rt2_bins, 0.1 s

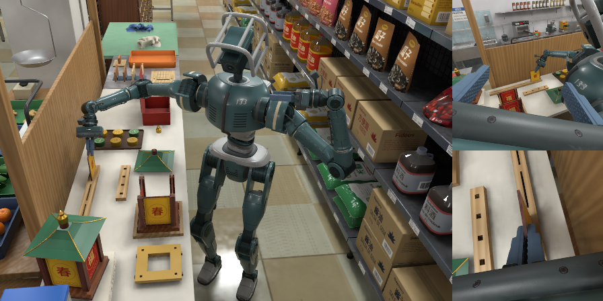R 382 -552 132, 53 34 -78, 54 -84 0, 3. L 236 233 548, 24 -97 -7, -93 -20 -32, 110. Base. Camera 1482 619 1154, -76 -35 -55, -43 90 4

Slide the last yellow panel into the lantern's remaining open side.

0 128 128 129 128 128 128 255 128 128 128 128 128 128 0 128 128 128
